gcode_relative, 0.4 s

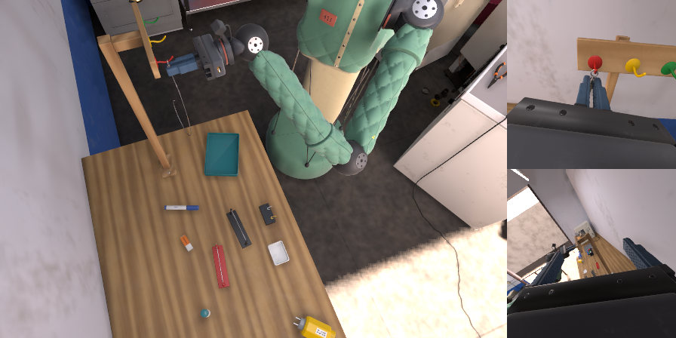R 527 -703 802, 82 57 -7, 54 -80 -25, 110. L 786 -258 627, 76 -65 -8, -65 -74 -15, 7. Camera 1177 159 1245, -38 -17 -91, -48 88 4

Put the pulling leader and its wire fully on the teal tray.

T2 G91 G1 X-9.5 Y7.4 Z7.3 A6.6 B7.1 C1.5 S0.0
